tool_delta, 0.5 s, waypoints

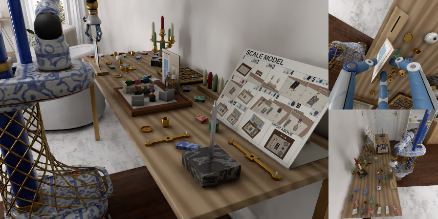R -439 274 1742, 0 100 0, 92 0 39, 31, tips 0 -24 147, 20 12 147, -20 12 146. Base. Camera 1231, 0 40 92, 100 0 0

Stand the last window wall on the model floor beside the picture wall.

R500500500500500500469t500520494i478487490m521488491 B500500500
